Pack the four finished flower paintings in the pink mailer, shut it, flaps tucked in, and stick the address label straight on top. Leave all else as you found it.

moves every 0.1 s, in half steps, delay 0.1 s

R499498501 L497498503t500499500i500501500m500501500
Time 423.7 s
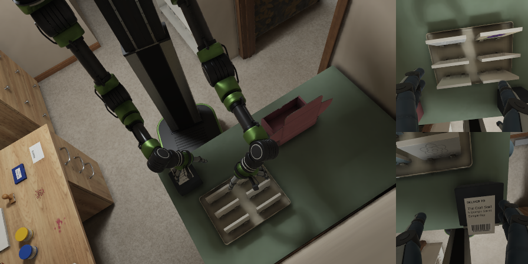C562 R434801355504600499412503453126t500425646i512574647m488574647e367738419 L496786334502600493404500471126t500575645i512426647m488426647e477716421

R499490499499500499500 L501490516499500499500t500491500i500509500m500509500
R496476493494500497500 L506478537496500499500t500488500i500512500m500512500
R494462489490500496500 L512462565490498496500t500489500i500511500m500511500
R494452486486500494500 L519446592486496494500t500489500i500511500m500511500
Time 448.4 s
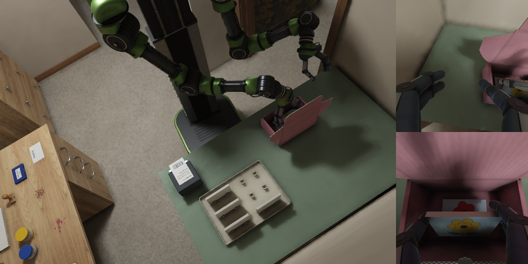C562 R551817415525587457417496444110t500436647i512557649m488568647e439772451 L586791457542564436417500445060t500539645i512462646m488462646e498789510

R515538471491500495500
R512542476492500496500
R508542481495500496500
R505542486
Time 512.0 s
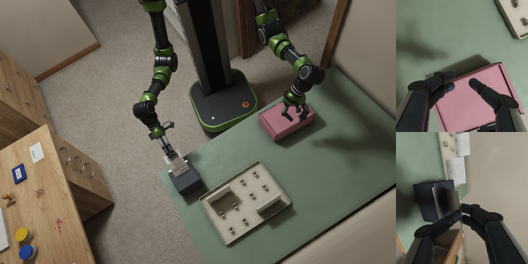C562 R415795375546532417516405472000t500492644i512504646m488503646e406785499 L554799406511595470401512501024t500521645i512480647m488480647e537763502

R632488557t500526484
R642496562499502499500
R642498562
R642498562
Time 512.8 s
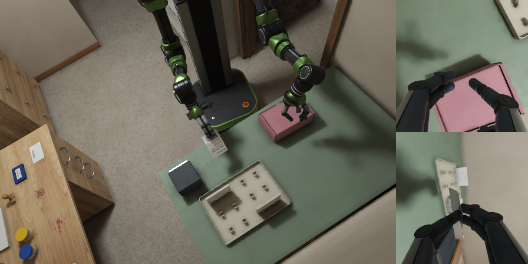C562 R464792395545532416515405472000t500492644i512504646m488503646e416789513 L554799406511595470401512501024t500521645i512480647m488480647e537763502

R641492560499500499500
R641492560
R641492560500500500500
R641494560500500500500
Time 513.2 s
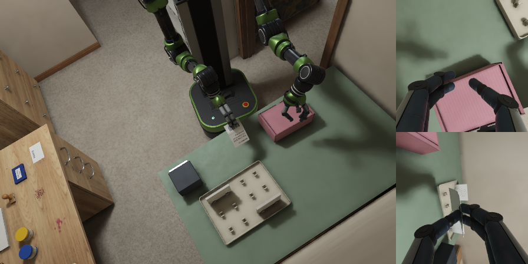C562 R489791405544531416515405473000t500492644i512504646m488503646e421788513 L554799406511595470401512501024t500521645i512480647m488480647e537763502

R641496560
R641496560500500500500
R634498559
R618502551500500500500
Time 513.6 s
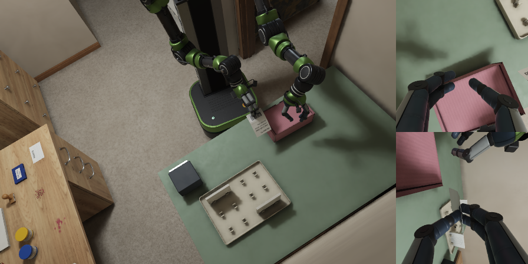C562 R515791416543531416515405472000t500492644i512504646m488503646e432786510 L554799406511595470401512501024t500521645i512480647m488480647e537763502

R602506542
R591508533501500499500
R584508529
R573508525t500525485i500476486m500478487
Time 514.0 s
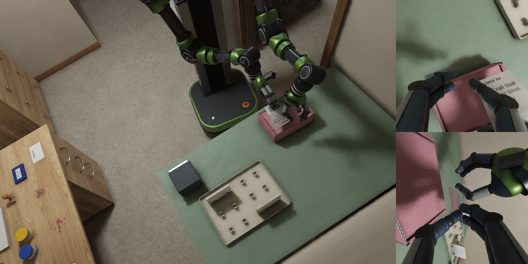C562 R534792423543531415514405472000t500492644i512504646m488503646e443782508 L554799406511595469401511501024t500521645i512480647m488480647e537763502

R561506522
R538504514
hold
hold
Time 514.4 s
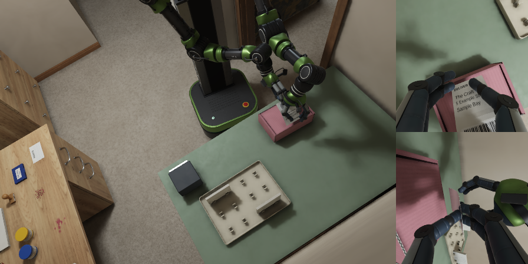C562 R544793426543531415514405472000t500492644i512503646m488503646e448780508 L554799406511595469401511501024t500521645i512480647m488480647e537763502

R497498503
hold
hold
hold
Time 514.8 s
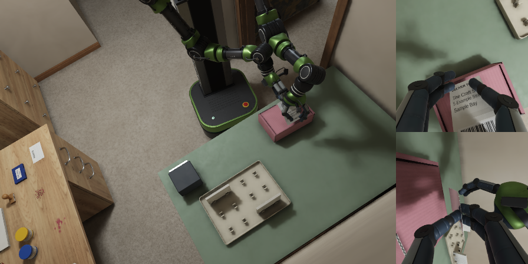C562 R544793426543532416514405472000t500492644i512503646m488503646e448780508 L554799406511595469401511501024t500521645i512480647m488480647e537763502

R496498501
L496496501
hold
R496498501
L497498503
hold
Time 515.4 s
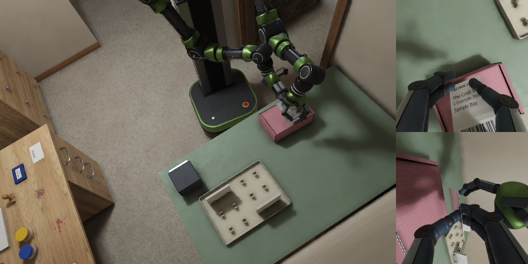C562 R544793426543532416514405472000t500492644i512503646m488503646e448780508 L554799406511595469401511501024t500521645i512480647m488480647e536763502

hold
R498510504
R500522506
R497532508501500501500
R495532510504498502500 L497500503
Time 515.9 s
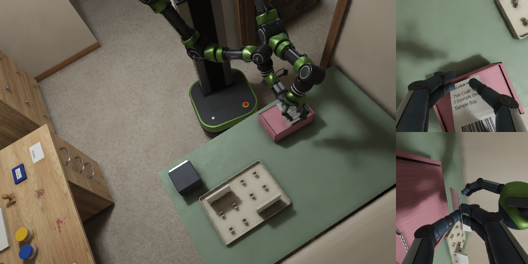C562 R544797427543532416515405472000t500492644i512503646m488503646e448780508 L554799406511595469401511501024t500521645i512480647m488480647e536763503

R492530512510498505500 L497512508
R490530515514500506500 L494526517503502500500
R488528517515500508500 L495538524506502503500
R491528517517500509500 L493542525507502502500
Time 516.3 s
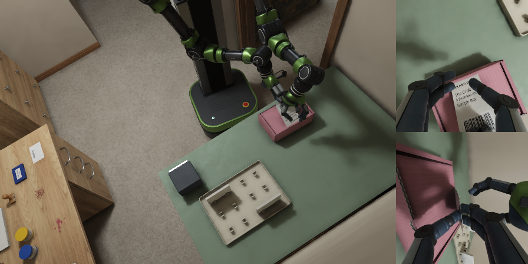C562 R543803429542539418518408465000t500492644i512503646m488503646e447780508 L553803408510595471401511502024t500521645i512480647m488480647e536765504

R491528517518500511500 L495542524507502502500
R492526515517500509500t500525486i500476485m500477486 L494538520
R493518510513500505500 L495532513504502502500
L495526510504500502500
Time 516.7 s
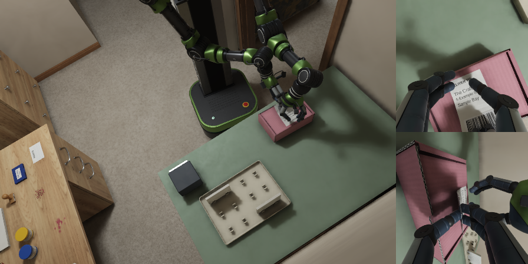C562 R542808432540549423523413456000t500492644i512503646m488503646e448780508 L553811412509596474401510503024t500521645i512480647m488480647e535767506

L493514510504500502500
L492510515506500500500
L488508522t500502501
L485508528
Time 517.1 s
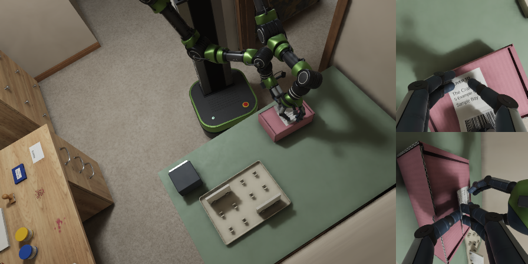C562 R542808432540550423523413455000t500492644i512503646m488503646e448780507 L552812413508597476400509503022t500519644i512480647m488480647e535767507

L485508528t500504502
L488508522
Lt500505502
L494506508t500505502
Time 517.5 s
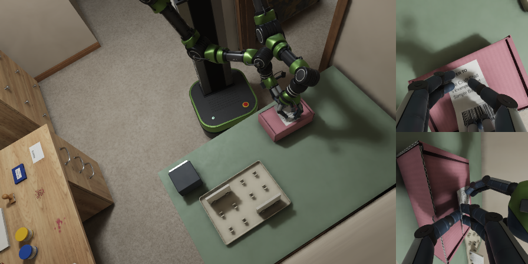C562 R542808432540550423523414455000t500492644i512503646m488503646e448780507 L550812417508597476400509503022t500519645i512480647m488480647e534770509

R499498501 Lt500506502
hold
Lt500506502
R499498499501500501500t500519490i500481489m500482490 L497506503t500507502
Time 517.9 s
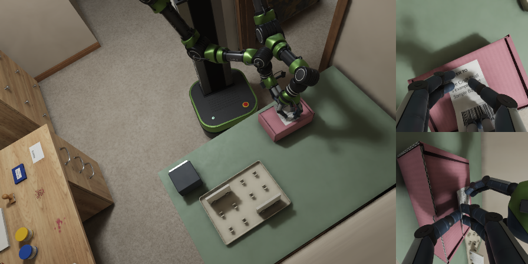C562 R542808432540550423523414455000t500492644i512503646m488503645e448780507 L550812417508597476400509503023t500519645i512480647m488480647e534770510

R500490494504500502500t500507497i500493497m500494497 L494504497503502500500
R502482493513500502500t500499500i500501500m500501500 L493502487506504500500
R500484492521500502500t500498500i500502500m500502500 L492502477507504502500t500507502
R500490492528500504500t500497500i500503500m500503500 L494502470510504502500
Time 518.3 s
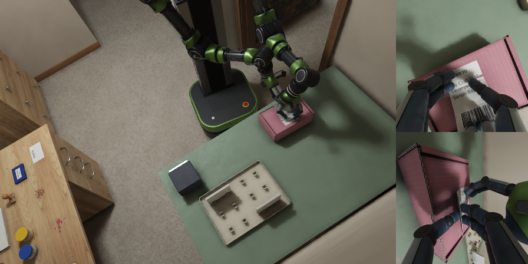C562 R542806431539556427524417450000t500490644i512505646m488505646e450778505 L550812415507597479400508505025t500522646i512480647m488480647e535768507

R499498493534498507500t500496500i500504500m500504500 L495504472508504500500
R500500494535498508500t500490500i500511500m500511500 L497504479507504499500
R499502496538496508500t500489501m500510501 L498506489t500503501
R497502497536496510500t500489501i500508500m500508501 L499506496
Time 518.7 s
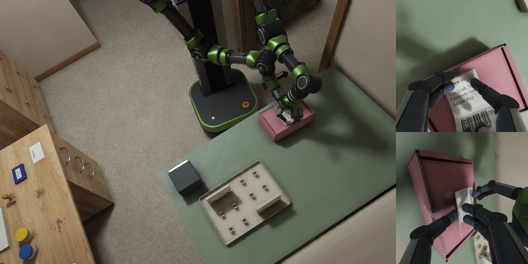C562 R542807431537572441528431434014t500482645i512512646m488513646e455773498 L549811411506598483401507508027t500523646i512480647m488480647e536762501

R496502498535496508500t500492501 L499506499500500500500
R496500501529498508500m500502500 Lt500502500
R494500508521498505500 Lt500501500
R492498515513498505500i500501500
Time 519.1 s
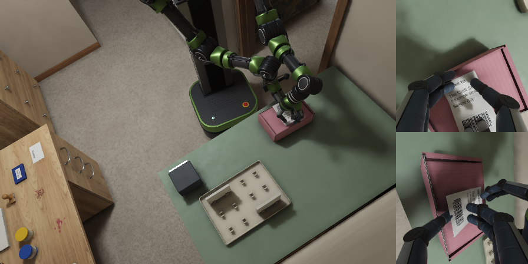C562 R542807430534583456532445423023t500476645i512516646m488516646e459768492 L549812411505599483401506508027t500524646i512480647m488480647e536761500

R488500525t500499500 Lt500500501
R483498532501500501500t500500501
R479496539494502497500t500505500 Lt500499501
R476490547489502494500t500507500 Lt500499500
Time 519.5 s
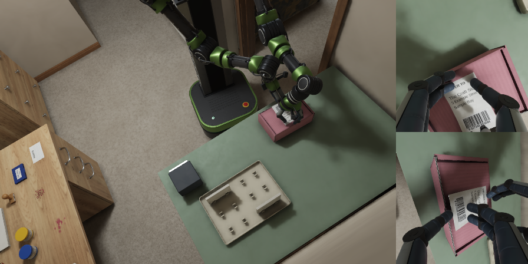C562 R539807435534584457533447422024t500476646i512517646m488517646e457770494 L549812410505598483401506508026t500523646i512480647m488480647e536762500

R471484557480502494500
R468480560475502493500 Lt500499500
R477486543482502495500 Lt500499500
R488492522
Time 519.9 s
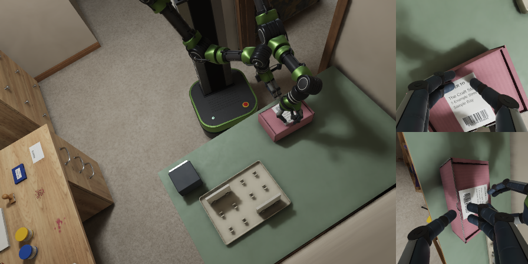C562 R534804445537576447530436429018t500482646i512517646m488517646e449778504 L549812410505598483401506508025t500522646i512480647m488480647e536762500

Lt500498500
hold
hold
hold
hold
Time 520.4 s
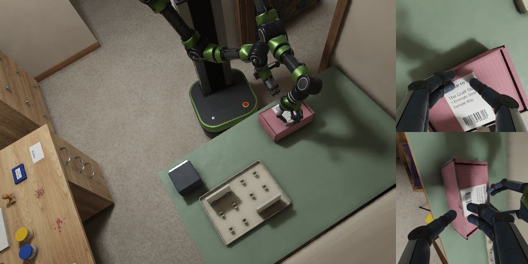C562 R534804445537576446529436429018t500482646i512517646m488517646e449779505 L549812410505598483401506508025t500521645i512480647m488480647e536762500

R500500500
Lt500498499
hold
R500500500 Lt500498499
Lt500498500
hold
R496498501497500500500 L500500503
R479496503493498498500 L503490506497498497500
R460496507487498498500 L504480510492496497500t500500501
